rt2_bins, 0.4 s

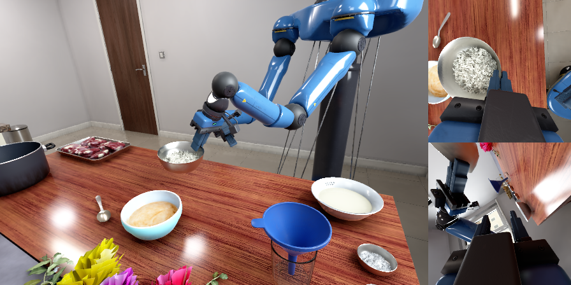R 576 232 128, 7 100 -6, -38 -3 -92, 45. L 714 290 140, 38 -29 -88, -83 -52 -19, 6. Camera 835 966 422, -24 -90 -37, -96 28 -6

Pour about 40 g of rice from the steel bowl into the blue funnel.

0 128 128 128 128 128 128 132 117 185 148 102 121 164 255
